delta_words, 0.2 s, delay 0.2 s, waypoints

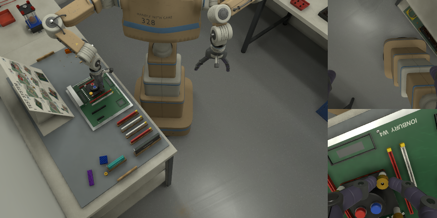R -360 1306 842, 1 100 1, 24 0 -97, 14, tips 0 -15 146, 0 15 147. L 222 1028 758, 0 100 0, -100 0 5, 126, tips 0 75 146, 0 -74 147. Base. Camera 1388, 0 88 47, 100 0 0

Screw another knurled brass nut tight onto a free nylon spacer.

R left 1 up 1 tipaway 0 open 7t500497500i500503500 L right 0 tipaway 0 B500500499
